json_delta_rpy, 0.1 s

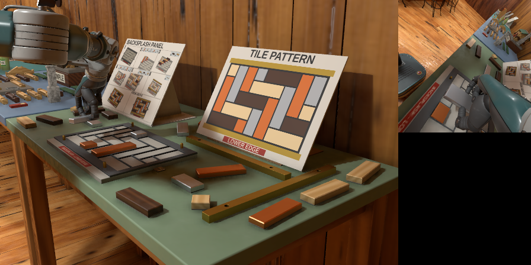R 485 -49 928, 0 -14 -99, -16 98 -14, 19, tips 17 23 107, 18 69 108, 6 45 63, -10 42 56, -22 41 51. Base. Camera 197 -1197 1232, 47 83 -29, 87 -50 -2

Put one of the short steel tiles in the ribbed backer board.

{"arm": {"position": {"x": 3.6, "y": -17.6, "z": -5.7}, "rotation": {"roll": -0.8, "pitch": 0.0, "yaw": -0.2}, "grip": 0.05}}
